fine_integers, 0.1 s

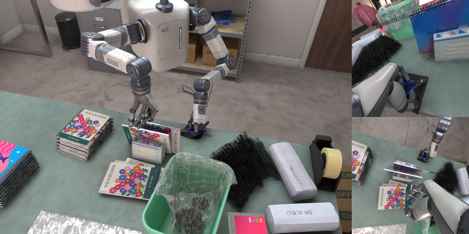R 468 -356 272, 18 -56 -81, -24 77 -59, 18, tips 15 30 124, 24 64 125, 6 63 125, -10 40 66, -21 39 59. L 376 -53 6, -9 -28 -96, -95 30 0, 18, tips 17 -24 107, 17 -69 108, 6 -45 63, -10 -43 56, -22 -41 51. Camera 1192 -614 977, -64 38 -66, 50 86 0
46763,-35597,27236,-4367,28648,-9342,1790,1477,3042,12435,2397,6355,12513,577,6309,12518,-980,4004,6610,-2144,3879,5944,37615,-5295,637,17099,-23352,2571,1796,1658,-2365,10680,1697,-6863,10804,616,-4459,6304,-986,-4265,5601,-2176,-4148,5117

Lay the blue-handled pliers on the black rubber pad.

46764,-35601,27234,-4364,28650,-9342,1788,1465,2964,12439,2397,6345,12502,574,6296,12514,-986,4002,6593,-2135,3881,5919,37604,-5308,640,17103,-23345,2566,309,1661,-2765,10478,1771,-6356,10611,615,-4461,6296,-987,-4257,5593,-2141,-4148,5121
